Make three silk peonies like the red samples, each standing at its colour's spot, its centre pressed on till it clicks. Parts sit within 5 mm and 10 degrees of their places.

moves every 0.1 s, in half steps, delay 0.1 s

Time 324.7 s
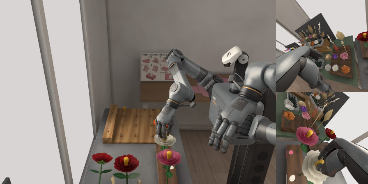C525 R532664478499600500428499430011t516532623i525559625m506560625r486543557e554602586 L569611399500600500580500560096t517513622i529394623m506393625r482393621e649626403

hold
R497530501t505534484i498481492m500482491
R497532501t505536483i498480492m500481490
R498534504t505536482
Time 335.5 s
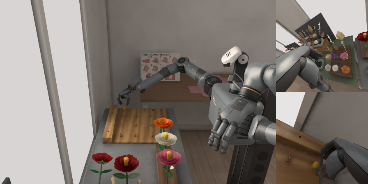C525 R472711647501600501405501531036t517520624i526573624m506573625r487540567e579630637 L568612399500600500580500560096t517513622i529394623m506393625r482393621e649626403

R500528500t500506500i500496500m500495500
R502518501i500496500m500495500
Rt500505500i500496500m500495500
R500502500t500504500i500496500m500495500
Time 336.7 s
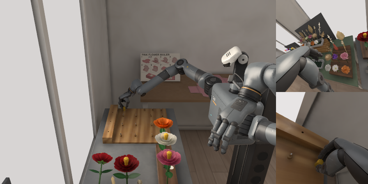C525 R472718647501600501405500531016t517529624i525562625m506561624r487540567e578633637 L568612399500600500580500560096t517513622i529394623m506393625r482393621e649626403

R500498500t501509498m500496499
R500488500r500500497e499488497
R501476498r500500497
R506468487t500507498r500500497
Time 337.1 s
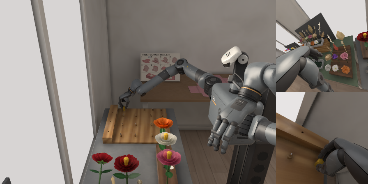C525 R472717647501600501405501531015t517531623i525563625m506561625r487540564e578632637 L568612399500600500580500560096t517513622i529394623m506393625r482393621e649626403

R512468475500498500500r500500497
R520464450500492500500i500496499r500500497
R528462429500486500500m500495498
R534458416500476500500t501508498r500501497
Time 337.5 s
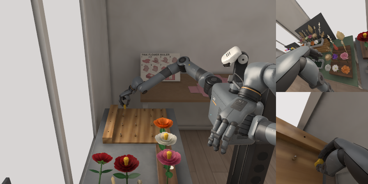C525 R475709639500600501404500528014t517531623i525563625m506561625r487540560e584627639 L568612399500600500580500560096t517513622i529394623m506393625r482393621e649626403

R537456414498470499500t501510498i500496499
R536456411498466499500m500495498
R536458411500464500500r500501499
R536456411501462498500t501510497i500495498
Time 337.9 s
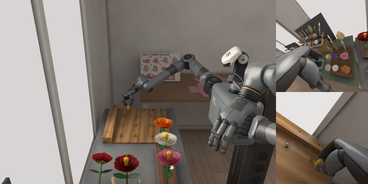C525 R483700620500600501400500506014t517531624i525563625m506561625r487541557e592624641 L568612399500600500580500560096t517513622i529394623m506393625r482393621e649626403

R536456411499464497500
R537456409498464499500
R536456411498462499500
R536458411499462497500e504482495
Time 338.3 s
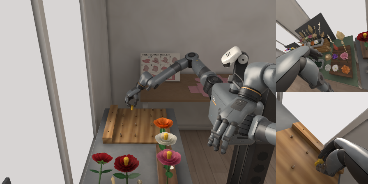C525 R491690601500600501402500478014t517531623i525562624m506561625r487542557e596622642 L568612399500600500580500560096t517513622i529394623m506393625r482393621e649626403

R534458412498464499500
R534456410500464500500
R536456411500464500500
R536456411498464499500
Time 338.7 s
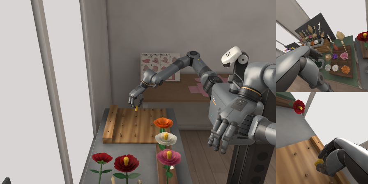C525 R499681582500600501412500453014t517531623i525562624m506561625r487542557e595619641 L568612399500600500580500560096t517513622i529394623m506393625r482393621e649626403

R535458413499464497500
R536456411501462498500
R535456413500464500500
R534456410498464499500e470476479
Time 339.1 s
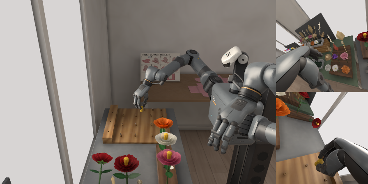C525 R506673565500600501426501433014t517531623i525562624m506561625r487542557e592616639 L568612399500600500580500560096t517513622i529394623m506393625r482393621e649626403

R536458411498464499500e466472473
R536456411500464500500
R535456413500464500500
R535456413498466499500
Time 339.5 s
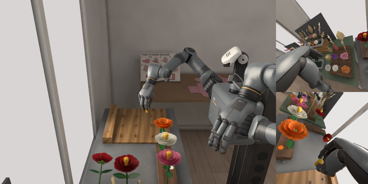C525 R515662544499600501449501414014t517531623i525562624m506561625r487542557e583610632 L568612399500600500580500560096t517513622i529394623m506393625r482393621e649626403

R535458413498466499500
R534468416498474499500e460476459
R530480424498482499500e466476459
R526492437500490500500
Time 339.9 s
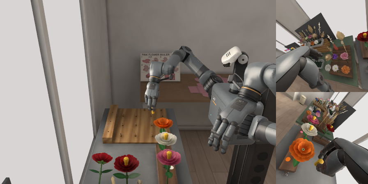C525 R522654525500600501469501405014t517531623i525562624m506561625r487542557e574605623 L568612399500600500580500560096t517513622i529394623m506393625r482393621e649626403

R521502452500494500500
R513506468
R507504481
R503502493
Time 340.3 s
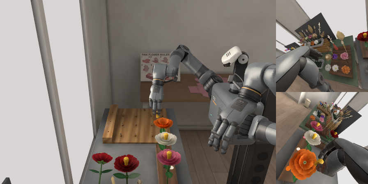C525 R526655516500600501473501404014t517531623i525562624m506561625r487542557e571604619 L568612399500600500580500560096t517513622i529394623m506393625r482393621e649626403

hold
R500500500
hold
R502502501
R513506502
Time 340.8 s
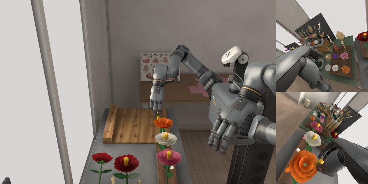C525 R526655515500600501473501404014t517531623i525562624m506561625r487542557e571604619 L568612399500600500580500560096t517513622i529394623m506393625r482393621e649626403

R523512502
R533516505
R537518507
R528518502
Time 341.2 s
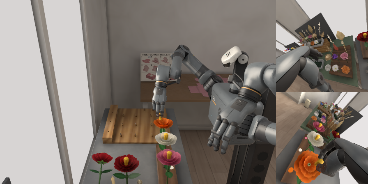C525 R531657516500600501473501404014t517531623i525562624m506561625r487542557e572604621 L568612399500600500580500560096t517513622i529394623m506393625r482393621e649626403

R512514499
R502512496
R497512496
R496508498
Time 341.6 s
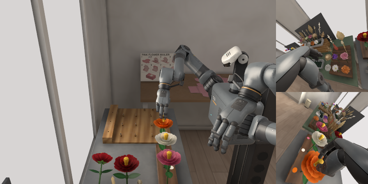C525 R534661516500600501473500404014t517531623i525562624m506561625r487542557e573605622 L568612399500600500580500560096t517513622i529394623m506393625r482393621e649626403

R496506498
R498504499e500494496
R499504497
R497504496
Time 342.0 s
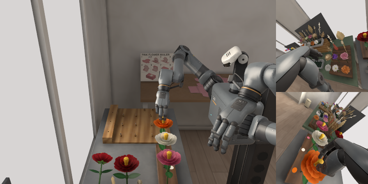C525 R534662516500600501473501404014t517531623i525562624m506561625r487542557e573604621 L568612399500600500580500560096t517513622i529394623m506393625r482393621e649626403

R496506498
R499506497
R499504497
hold
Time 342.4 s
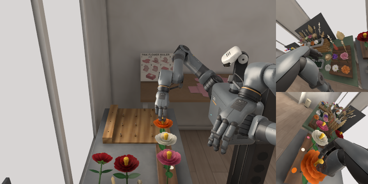C525 R533663515500600501473501404014t517531623i525562624m506561625r487542557e572604620 L568612399500600500580500560096t517513622i529394623m506393625r482393621e649626403

hold
R500500500
hold
Rt502513496i500494499m500492497r500501500
R499500497t503525490i499488496m500487494r500500501
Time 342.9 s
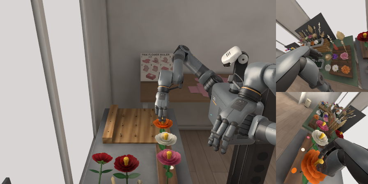C525 R533663515500600501473501404014t517531623i525562624m506561625r487542557e572604620 L568612399500600500580500560096t517513622i529394623m506393625r482393621e649626403

R496500494t505536482i499482493m500481490
R495500491t505536482
R496500494i498481492m500481490r500501499
R496500494
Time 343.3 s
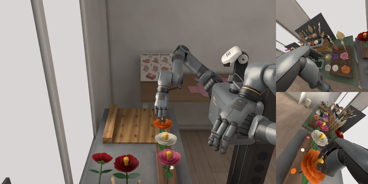C525 R532663513500600501473501404011t518534623i525562624m506560624r487542558e571604619 L568612399500600500580500560096t517513622i529394623m506393625r482393621e649626403

R496500494
R497504496t504534483
R500508500
R500514500
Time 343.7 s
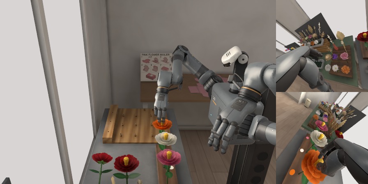C525 R532664512499600501473500404011t518534623i525562624m506560624r486543557e570604618 L568612399500600500580500560096t517513622i529394623m506393625r482393621e649626403

R502518501
R501524503
R499528502
R499532502
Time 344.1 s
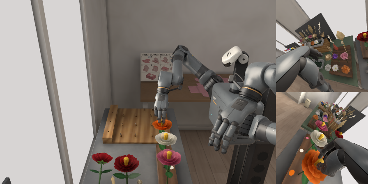C525 R532664512498600500473500404011t517534623i525562624m506560624r486543557e570604618 L568612399500600500580500560096t517513622i529394623m506393625r482393621e649626403

R500534504
R500534504
R500534504
hold
hold
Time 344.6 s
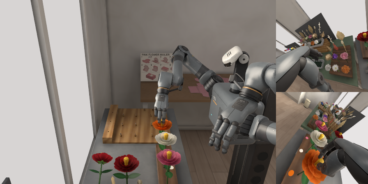C525 R532664512498600499473499404011t517534622i525562624m506560624r486543557e569605618 L569612399500600500580500560096t517513622i529394623m506393625r482393621e650626403

R500516504t503529488i499484495m500485493
R500502504t502520493i499489497m500490496
R498500504t501507498i500496499m500496499
Rt500499500i500500499m500500499
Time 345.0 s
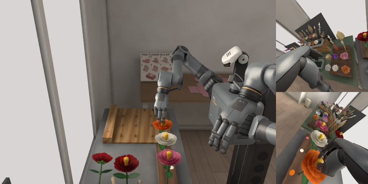C525 R532664512499600501473500404011t517533623i525563625m506560625r486543557e569605618 L568612399500600500580500560096t517513622i529394623m506393625r482393621e649626403

Ri500501500m500501500
Rt500499500i500502500m500502500
Rt500499500i500502500m500502500
Rt500498500i500503500m500503500
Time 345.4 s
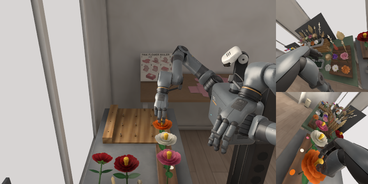C525 R532664512499600501473500404016t518531623i525565625m506562625r486543557e570605618 L568612399500600500580500560096t517513622i529394623m506393625r482393621e649626403

Rt500498499m500502499
Rt500497500i500503500m500503500
R500498500500504500500t500495500m500505500r500498504
R500498500500510500500i500501500r500497506e508488497
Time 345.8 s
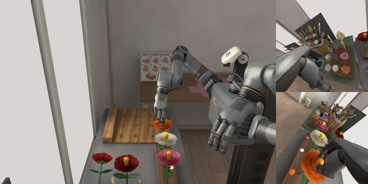C525 R532664512500600501473501404021t517529623i525568624m506565624r486543557e569605618 L568612399500600500580500560096t517513622i529394623m506393625r482393621e649626403

R501498498500518500500t499497501r500498507
R501498498500526500500r500499506
R501498498500532500500r500500504
R500498500500534500500r500500503
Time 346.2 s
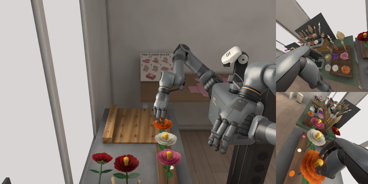C525 R532664512500600501458501409027t517525624i525569625m506569624r487540565e571602618 L568612399500600500580500560096t517513622i529394623m506393625r482393621e649626403

R500498500500534500500
R501498498500532500500
R503498499500528500500e506484492
R500498500500522500500
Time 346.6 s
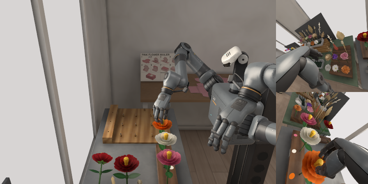C525 R532663512500600501437501422028t517525624i525569625m506569624r487540567e573599617 L568612399500600500580500560096t517513622i529394623m506393625r482393621e649626403

R500500500500518500500
R502500501500512500500
R503500504500506500500
R506500505
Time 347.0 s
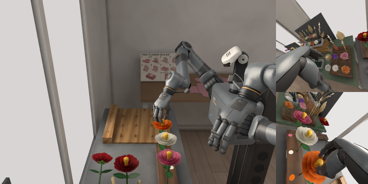C525 R532663512500600501428501430028t517525624i525569625m506569624r487540567e574597615 L568612399500600500580500560096t517513622i529394623m506393625r482393621e649626403

R508500506
R509498509
R509498509
R507500508
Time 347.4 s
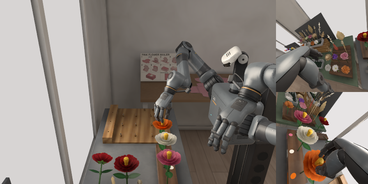C525 R534663514500600501428501430028t517525624i525569625m506569624r487540567e575597617 L568612399500600500580500560096t517513622i529394623m506393625r482393621e649626403

R505500507
R505500504
R504500502
hold
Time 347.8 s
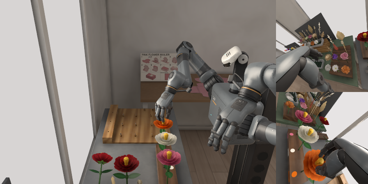C525 R535663515500600501428501430028t517525624i525569625m506569624r487540567e576598618 L568612399500600500580500560096t517513622i529394623m506393625r482393621e649626403

hold
R496496498
R495488496
R495472496
R497458496
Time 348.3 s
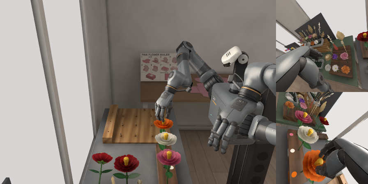C525 R534661514500600501428501430028t517525624i525569625m506569624r487540567e576597618 L568612399500600500580500560096t517513622i529394623m506393625r482393621e649626403

R498454499e516486499
R500458500
R500470500
R500482500
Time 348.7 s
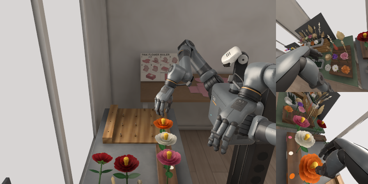C525 R534652514500600501428501430028t517525624i525569625m506569624r487540567e579595617 L568612399500600500580500560096t517513622i529394623m506393625r482393621e649626403

R500492500
R500498500
R500500500
hold
R499500502t500497500i500503500m500503500
